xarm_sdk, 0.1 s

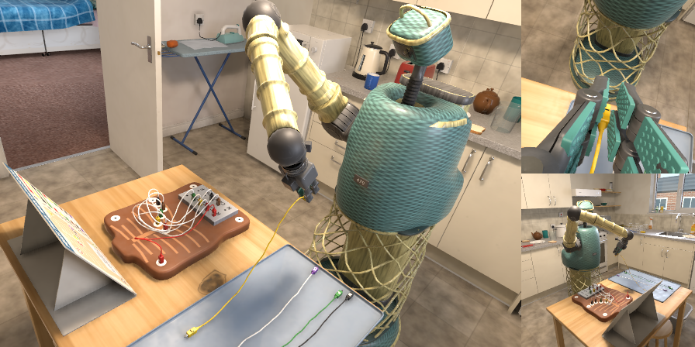R 522 21 289, -62 -6 -78, -10 100 0, 11. Base. Camera 1241 535 846, -61 -60 -51, -75 65 12
arm.set_servo_cartesian([521.7, 20.6, 288.6, -180.0, -38.3, -174.4])
arm.set_gripper_position(85)
base.move(0.0, 0.0, 0.0)

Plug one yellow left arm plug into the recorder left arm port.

arm.set_servo_cartesian([525.6, 20.9, 333.5, -180.1, -29.5, -174.4])
arm.set_gripper_position(47)
